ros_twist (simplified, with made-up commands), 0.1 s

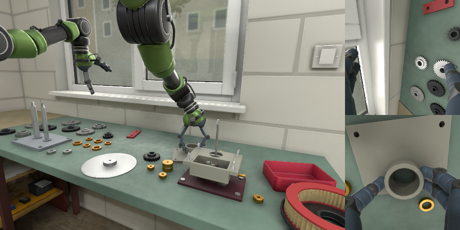R 562 -218 33, -8 -1 -100, -33 94 2, 48, tips 0 -32 145, 12 34 146, -12 34 146. L 563 261 288, 69 1 -72, -72 1 -69, 126, tips 0 75 145, 12 -74 147, -12 -74 147. Base. Camera -121 -441 315, 89 41 -21, 42 -91 2

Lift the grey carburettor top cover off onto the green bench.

right_twist: {linear: {x: -0.003, y: -0.001, z: -0.022}, angular: {x: 0.00, y: 0.00, z: 0.00}}
right_gripper: {position: 0.034}
right_thumb: {thumb_x: 0.000, thumb_y: -0.154, thumb_z: 0.087}
right_index: {index_x: 0.000, index_y: 0.130, index_z: 0.050}
right_middle: {middle_x: 0.000, middle_y: 0.131, middle_z: 0.049}
left_twist: {linear: {x: 0.000, y: 0.000, z: 0.000}, angular: {x: 0.00, y: 0.00, z: 0.00}}
left_gripper: {position: 0.126}
left_thumb: {thumb_x: 0.000, thumb_y: 0.000, thumb_z: 0.000}
left_index: {index_x: 0.000, index_y: 0.000, index_z: 0.000}
left_middle: {middle_x: 0.000, middle_y: 0.000, middle_z: 0.000}
cmd_vel: {linear: {x: 0.000, y: 0.000}, angular: {z: 0.00}}
